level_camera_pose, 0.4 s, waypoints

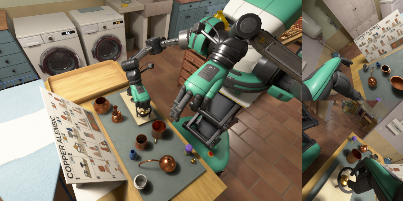R -7 605 518, -1 100 1, 53 1 -85, 6, tips 15 33 124, 16 61 125, 7 45 64, -10 42 57, -22 41 51. L 125 330 293, 0 100 0, 75 0 66, 96, tips 15 12 123, 24 -105 124, 6 -106 125, -10 -40 66, -21 -39 59. Camera 694, 4 73 68, 100 -5 0
R498651380499600501553501415006t500500500i500500500m500500500r500500500l500500500 L531583323500600500575500566096t500500500i500500500m500500500r500500500l500500500

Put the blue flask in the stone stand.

R498649380500600501552501415006t500499500m499498509r500497506l501497507
